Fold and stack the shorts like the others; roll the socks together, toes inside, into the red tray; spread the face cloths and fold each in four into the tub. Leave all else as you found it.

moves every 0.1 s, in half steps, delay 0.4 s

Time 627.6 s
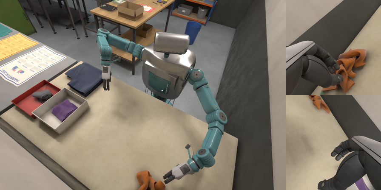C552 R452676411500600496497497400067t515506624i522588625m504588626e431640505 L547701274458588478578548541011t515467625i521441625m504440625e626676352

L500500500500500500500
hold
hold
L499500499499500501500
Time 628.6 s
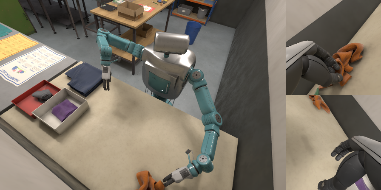C552 R452676411500600497497497400067t515506624i522588625m504588626e431640505 L547707272454586478578551537010t515466625i521441625m504441625e621681351

L484516491492500515500
L487514491
L488514492
L491510495
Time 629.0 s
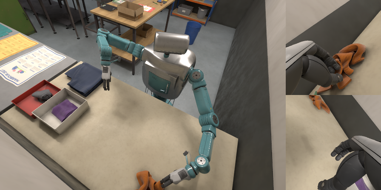C552 R452676411500600497497497400067t515506624i522588625m504588626e431640505 L543708270447581475573558535011t515466625i521441625m504440625e617685352

L496506496
L499502499
hold
hold
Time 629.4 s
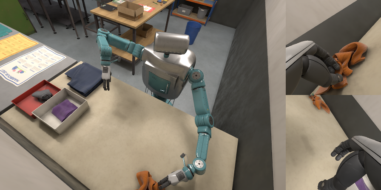C552 R452676411500600497497497400067t515506624i522588625m504588626e431640505 L540711268442577473569564533011t515467625i521441625m504440625e612687352

hold
L501502499
L505506494499500501500
L507506493
L504506496
L501506499
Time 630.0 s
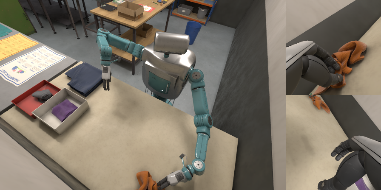C552 R452676411500600497497497400067t515506624i522588625m504588626e431640505 L539712268442577473569564533011t515467625i521441625m504440625e611687352

L500508500
L500508500
L500508500t500501500
L500508500t499502500i500499500
